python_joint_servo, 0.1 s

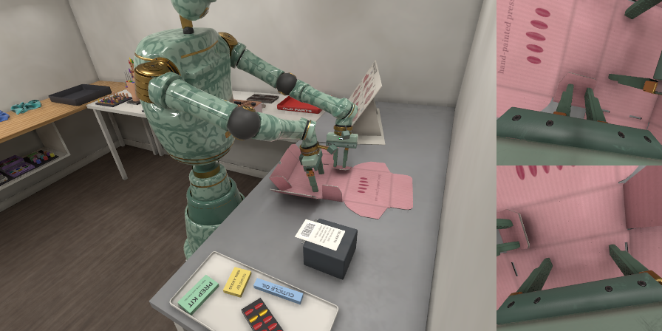R joints 78 8 -108 73 84 -73 96, 513 -28 17, 22 0 -98, 1 -100 0, 107. L joints 62 7 -59 45 89 -88 -36, 577 73 31, -1 -28 -96, -100 0 1, 23. Torso joints 346. Base. Camera 691 -937 671, -39 76 -52, 92 38 -13
right.servo_j([1.356, 0.148, -1.888, 1.267, 1.466, -1.265, 1.672])
right.gripper.move(0.107)
left.servo_j([1.079, 0.130, -1.025, 0.783, 1.562, -1.543, -0.635])
left.gripper.move(0.023)
torso.move(0.346)
base.move(0.000, 0.000, 0.000)

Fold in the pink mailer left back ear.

right.servo_j([1.344, 0.134, -1.894, 1.239, 1.466, -1.264, 1.662])
right.gripper.move(0.108)
left.servo_j([1.087, 0.105, -1.043, 0.752, 1.533, -1.537, -0.628])
